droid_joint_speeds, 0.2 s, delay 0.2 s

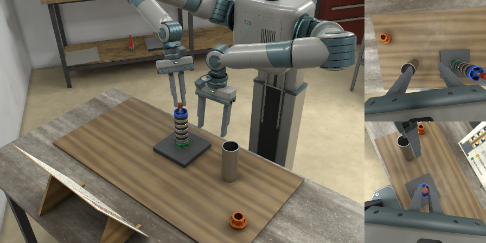R joints 121 33 -119 119 -83 48 27, 568 -62 1133, 23 32 -92, 82 -57 1, 18. L joints 111 29 -108 107 -81 76 79, 600 111 1114, 13 0 -99, 7 -100 1, 82. Torso joints 787. Base. Camera 1461 748 1913, -60 -54 -58, -65 76 -4

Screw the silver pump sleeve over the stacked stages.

[0.01, -0.01, 0.00, 0.01, -0.01, 0.01, 0.01, 0.93, -0.08, 0.20, -0.09, 0.06, 0.01, -0.04, 0.42, 0.34, 0.000, 0.000, 0.000, 0.00]
